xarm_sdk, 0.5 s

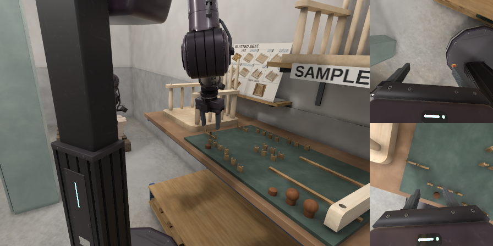R 329 -205 874, 21 -4 -98, -19 -98 0, 58. L 188 269 758, -1 23 -97, -29 -93 -22, 110. Base. Camera -472 -467 1162, 85 41 -32, 44 -90 3
right.set_servo_cartesian([329.4, -205.5, 874.2, 179.8, -12.2, -11.2])
right.set_gripper_position(451)
left.set_servo_cartesian([187.5, 269.5, 758.0, -167.5, 4.2, -16.5])
left.set_gripper_position(850)
base.move(0.0, 0.0, 0.0)

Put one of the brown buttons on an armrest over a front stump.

right.set_servo_cartesian([283.8, -212.3, 837.9, 179.8, -9.8, -9.8])
left.set_servo_cartesian([187.6, 269.7, 757.9, -167.5, 4.2, -16.4])
